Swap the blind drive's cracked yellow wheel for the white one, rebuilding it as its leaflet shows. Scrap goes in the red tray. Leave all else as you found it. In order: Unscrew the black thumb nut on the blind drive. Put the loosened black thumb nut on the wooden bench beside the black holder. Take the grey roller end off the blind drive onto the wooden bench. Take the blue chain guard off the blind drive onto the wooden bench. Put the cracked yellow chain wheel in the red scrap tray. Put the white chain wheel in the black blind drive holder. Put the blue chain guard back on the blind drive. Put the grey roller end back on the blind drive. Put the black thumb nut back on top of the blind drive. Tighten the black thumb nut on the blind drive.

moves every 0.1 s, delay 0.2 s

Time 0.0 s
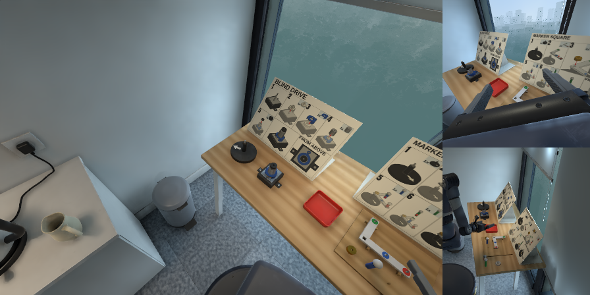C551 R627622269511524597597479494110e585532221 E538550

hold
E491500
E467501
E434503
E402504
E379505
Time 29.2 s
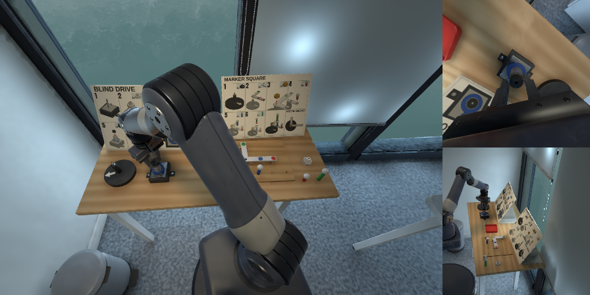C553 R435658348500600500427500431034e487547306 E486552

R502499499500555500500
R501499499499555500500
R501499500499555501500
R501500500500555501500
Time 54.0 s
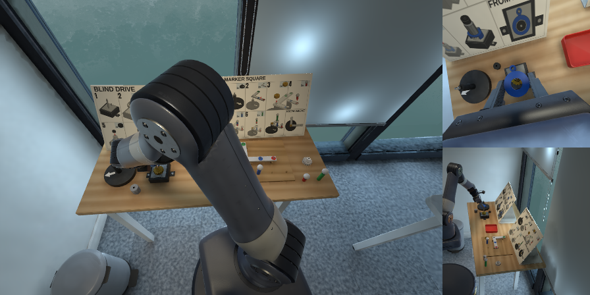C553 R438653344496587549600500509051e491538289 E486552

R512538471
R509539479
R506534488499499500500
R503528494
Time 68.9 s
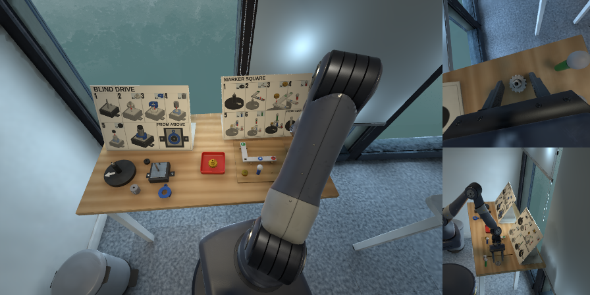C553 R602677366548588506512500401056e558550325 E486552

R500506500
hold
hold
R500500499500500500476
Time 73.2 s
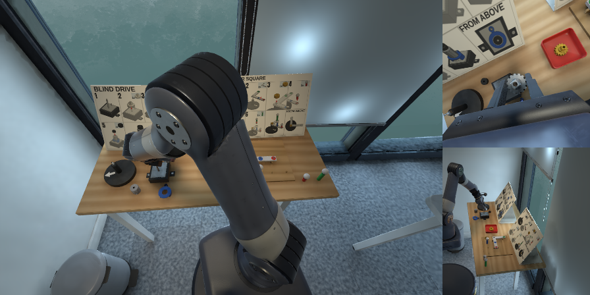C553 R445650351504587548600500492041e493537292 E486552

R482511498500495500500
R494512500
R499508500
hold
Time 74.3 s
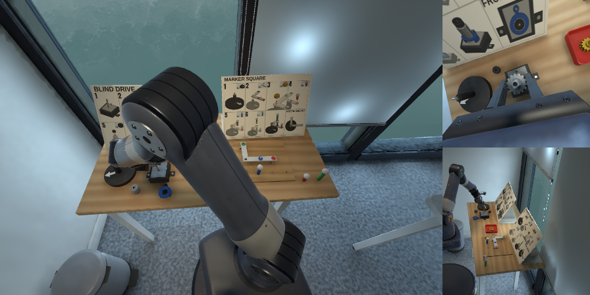C553 R435655350500588548600500500041e487541293 E486552

hold
R501500500
R501502500
R501503500
R501503500
R501504500
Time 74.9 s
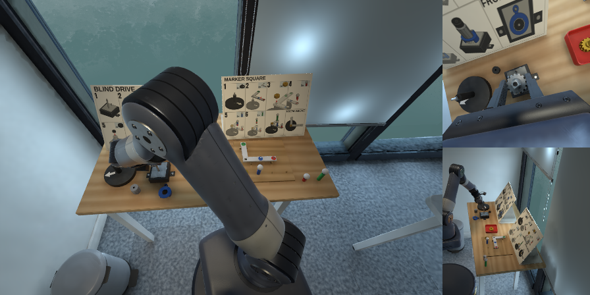C553 R435656350500588548600500500041e486542294 E486552

R501505500
R501504500
R501504500
R501504500
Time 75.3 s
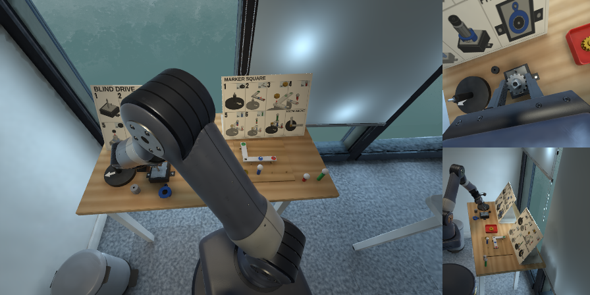C553 R435658350500588548600500500041e485543294 E486552

R501504500
R501504499
R501504499
R501503500
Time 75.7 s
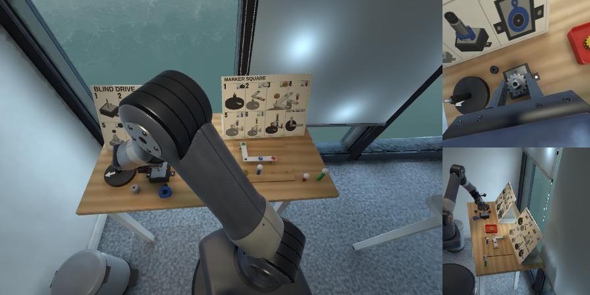C553 R435660350500588548600500500041e484544295 E486552

hold
hold
hold
R501507500
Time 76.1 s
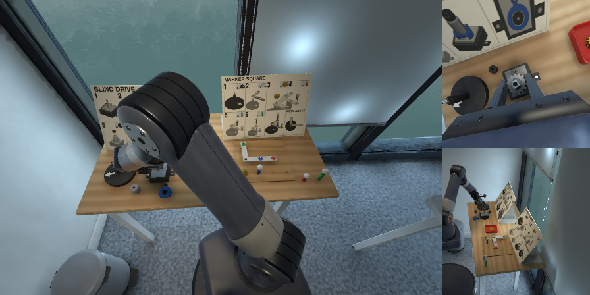C553 R436661350500588548600500500041e483544295 E486552

R501515500
R501519500
R501519500
R501516500
R501511499
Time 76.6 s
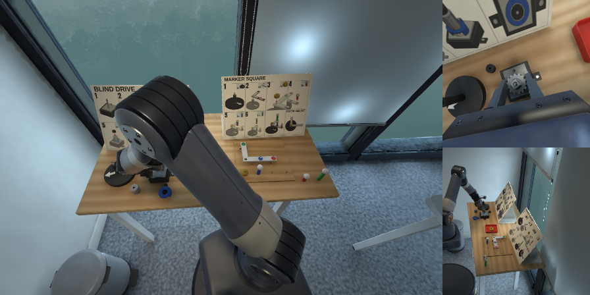C553 R435668350500588548600500500041e479548298 E486552

hold
R501501500
hold
hold
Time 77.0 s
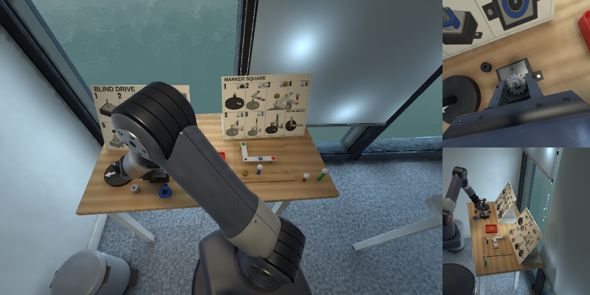C553 R436672350500588548600500500040e478550298 E486552

R501500499500500500515
hold
hold
hold
hold
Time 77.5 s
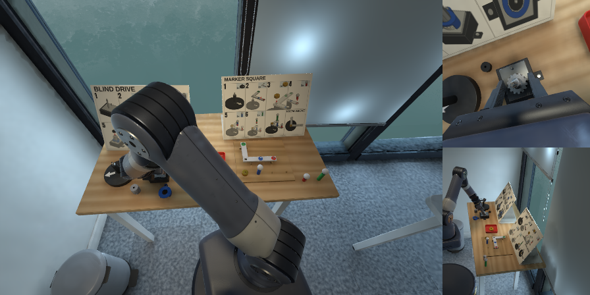C553 R435672350500587548600500500055e478550298 E486552

hold
R501490500
R502480500
R501470500500500501500
R501466499500500501503
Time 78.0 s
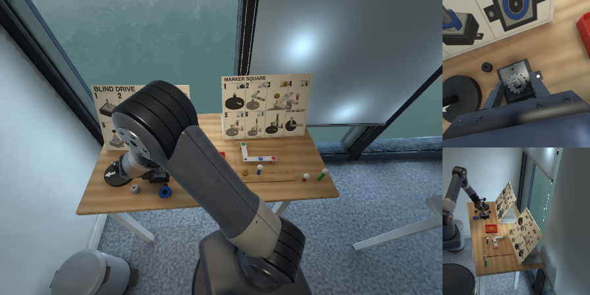C553 R436668350500588548600500500055e480547297 E486552

R502467496500499500500
R505476491500499500503
R508492483500498500500
R511507475500497500505
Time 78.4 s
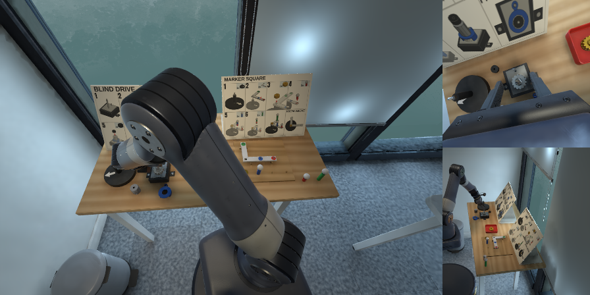C553 R436655348499588548600500501061e488541292 E486552

R514518467500496500500
R515523464500495500503
R514525469500496500500
R511525477500497500500
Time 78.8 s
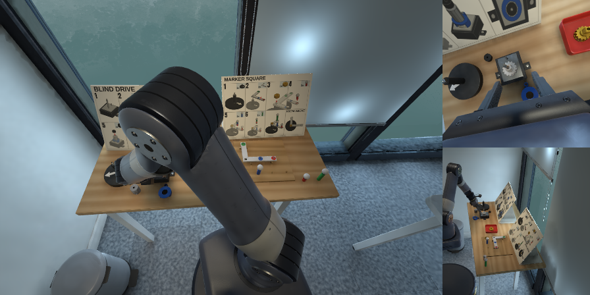C553 R442661335496587549600500507069e488539288 E486552

R506520487
R503515494
R502508498
hold
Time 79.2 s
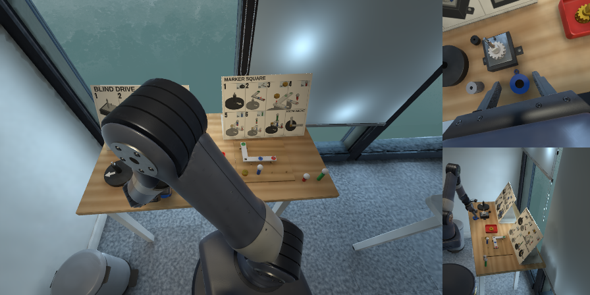C552 R440671333496587549600500509069e478543291 E486552

hold
hold
R501505500500500500497
R501512500
R501515500
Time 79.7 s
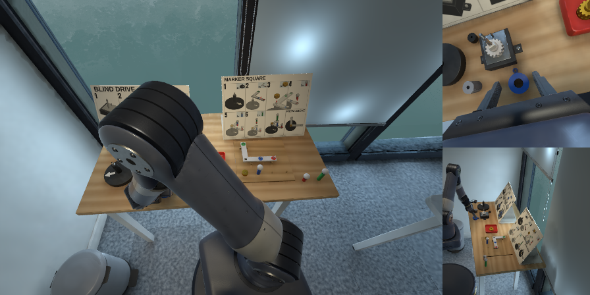C552 R441673333496587548600500509068e477544291 E486552

R501515500
R501513500
R501509500
R501505500
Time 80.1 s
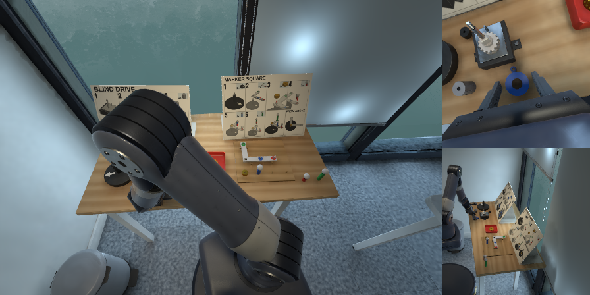C552 R441679333496587548600500509066e472548293 E486552

hold
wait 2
R501499500500500500478
hold
hold
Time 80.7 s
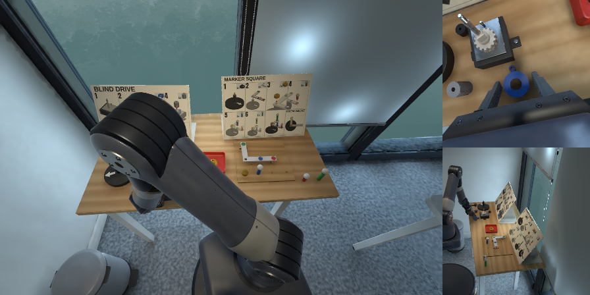C552 R441681333496587548600500509066e471549294 E486552

hold
hold
hold
R501499499500500501493
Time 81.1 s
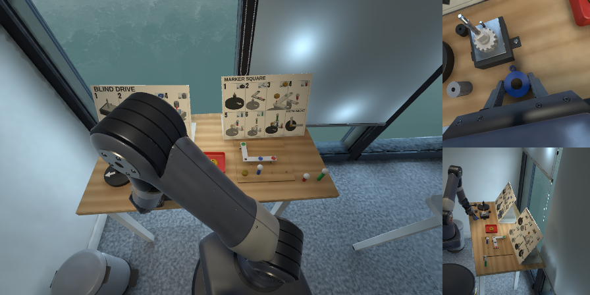C552 R441681333496587548600500509051e471549294 E486552

R501499499500500501504
hold
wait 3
R501491500
R500480501
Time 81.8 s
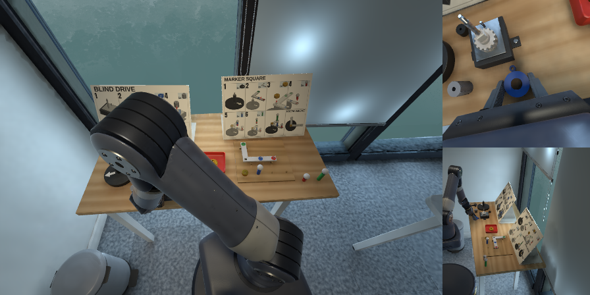C552 R441680332495587548600500509051e471549294 E486552

R499470505
R497463511
R493460520500501499500
R489462528500502499500
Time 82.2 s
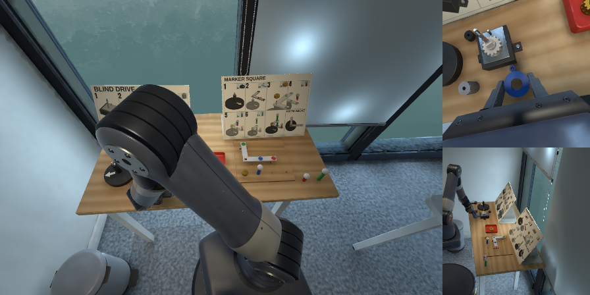C552 R440671334495587548600501509051e480542291 E486552

R487467532500503500500
R487472531
R489481527501502500500
R492493522
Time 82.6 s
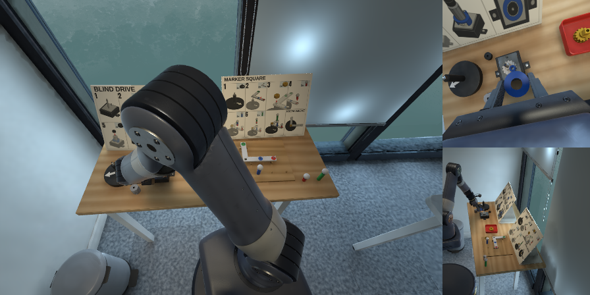C552 R435656346497588548600500506051e486539293 E486552

R495509514500501500500
R498521507
R500526503
R501526500
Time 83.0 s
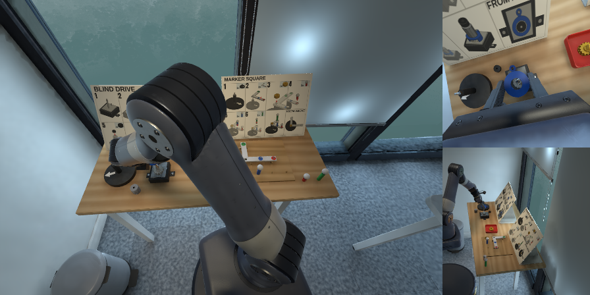C553 R435655350498588548600500505051e487542294 E486552

R501521499
R501515499
R501508500
hold
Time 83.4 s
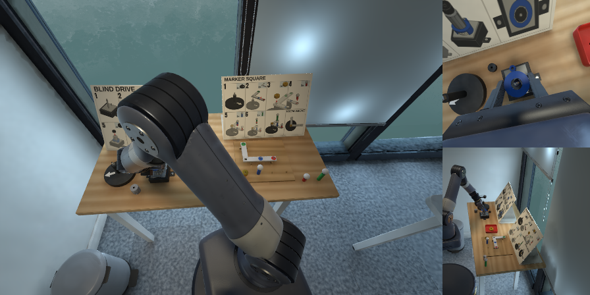C553 R435665350498588548600500505051e482546297 E486552

hold
hold
hold
R501501499
R501503499
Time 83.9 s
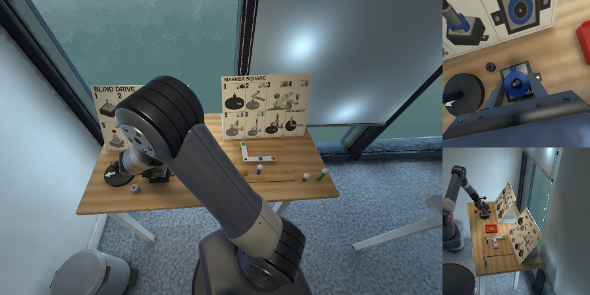C553 R435667350498588548600500505051e481547297 E486552

R501504499
R501504500
R501505500
R501505500
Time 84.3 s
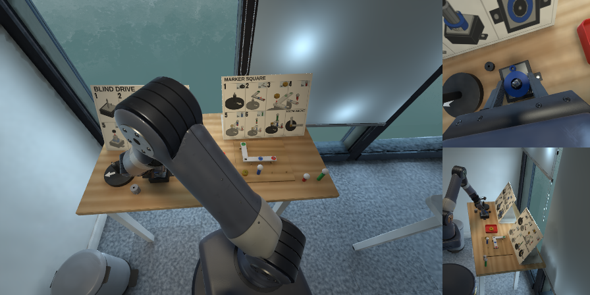C553 R436668350498588548600500505051e480547297 E486552

R501505500
R501505500
R501505500
R501503499
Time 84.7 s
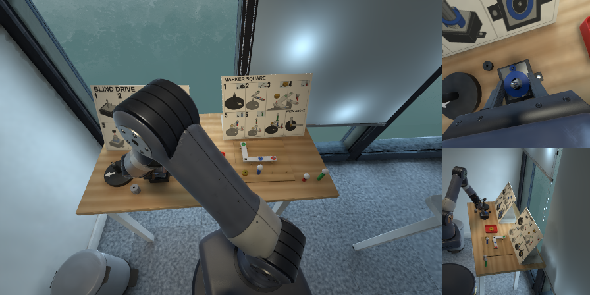C553 R436671350498588548600500505051e479549298 E486552

hold
hold
R501501500500500500515
hold
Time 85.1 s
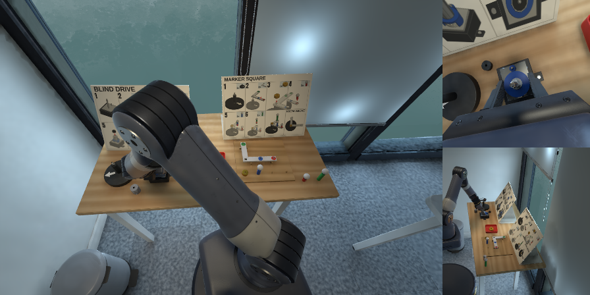C553 R435672350498587548600500505051e478549298 E486552

hold
hold
hold
hold
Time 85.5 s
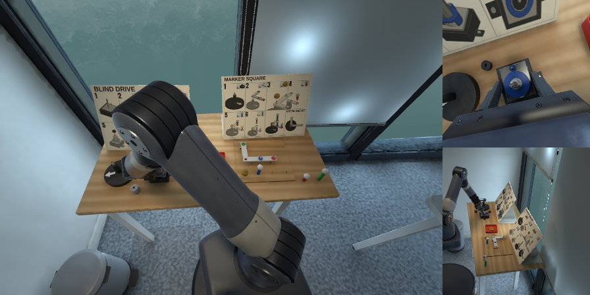C553 R436672350498588548600500505066e478550299 E486552

R501490499
R501479499
R501469499
R500465499
R497467496500499500500
R492475492500498500494
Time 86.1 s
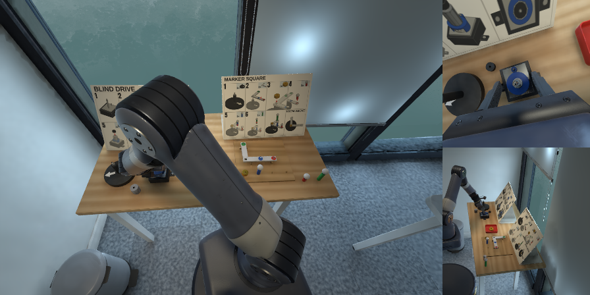C553 R435662350498587548600500505066e485543295 E486552

R483491484500496500500
R475505477500494500488
R469515472500493500500
R467519470500492500496
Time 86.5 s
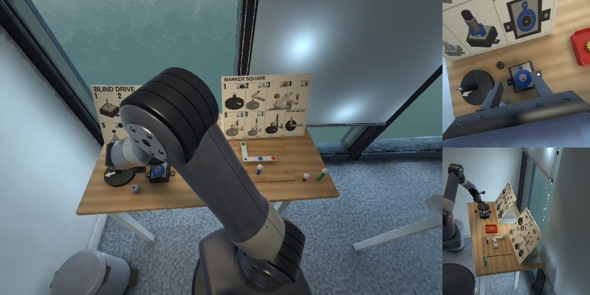C553 R430655345496588548600500510055e484542290 E486552

R471520473500493501500
R479519480500495501500
R488517489
R496514496
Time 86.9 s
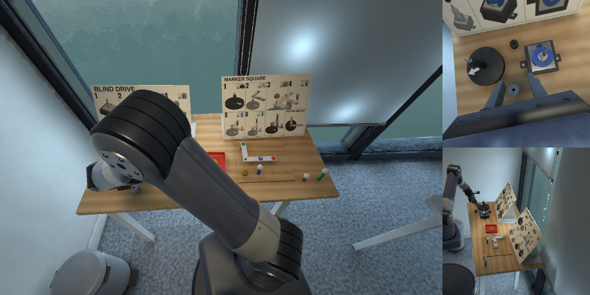C553 R417663333491587548598500520050e475548287 E486552

R500508498500499500500
hold
R501499500
hold
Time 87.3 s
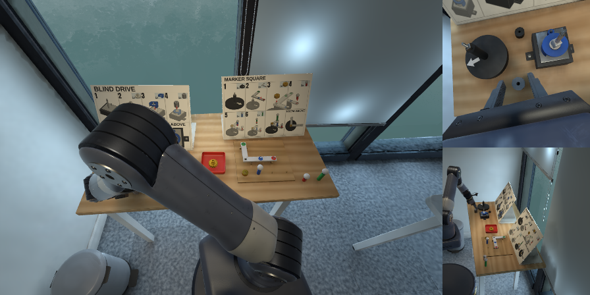C553 R414668331490587548598499522050e472551287 E486552

R501501500499500501496
R501507500
R501513500500500500500
R501517499
